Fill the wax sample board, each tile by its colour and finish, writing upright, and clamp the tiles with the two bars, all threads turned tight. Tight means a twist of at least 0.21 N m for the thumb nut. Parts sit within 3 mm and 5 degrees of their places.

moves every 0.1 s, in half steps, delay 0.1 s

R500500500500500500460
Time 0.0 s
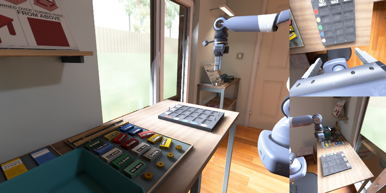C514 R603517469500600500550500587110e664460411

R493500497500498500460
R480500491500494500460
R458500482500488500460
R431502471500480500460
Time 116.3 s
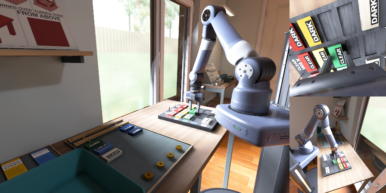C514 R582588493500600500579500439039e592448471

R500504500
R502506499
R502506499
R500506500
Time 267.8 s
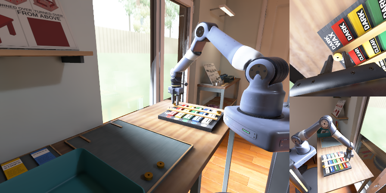C514 R557585526500600500566500425033e586467473

R502500499500384500500
R500500500500386500500
R500498500500384500500
R501498497500386500500
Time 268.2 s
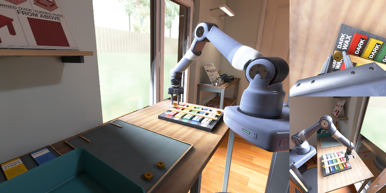C514 R556585526500600500600500504033e586467473

R501498497500384500500
R502498499500382500500
R500498500500386500500
R500500500500386500500
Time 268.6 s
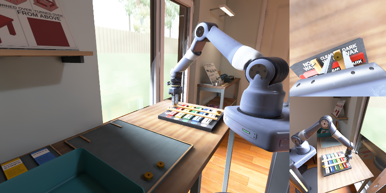C514 R557585526500600500561500580033e586467473

R501500497500384500500
R501498497500384500500
R502498499500386500500
R502498499500384500500
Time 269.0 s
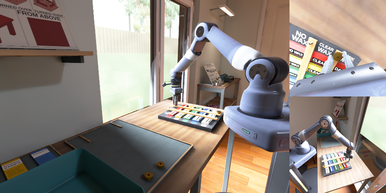C514 R556585526500600500479500598033e586467473

R502500499500382500500
R499500498501384502500
R499498498501386502500
R502498499500408500500
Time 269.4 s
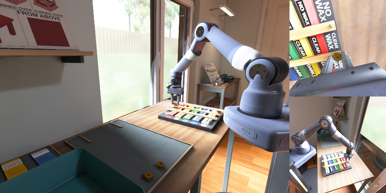C514 R556585526499600500411499545033e586467473

R502498499500436500482
R502498499500466500500
R501498497500488500500
hold
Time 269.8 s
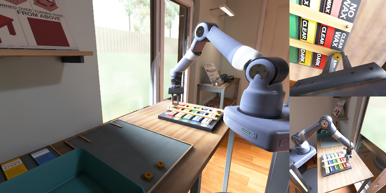C514 R557585526500600500400500506026e586467473

hold
hold
R501500497500550500500
R501500497500598500500
R501500497500616500500
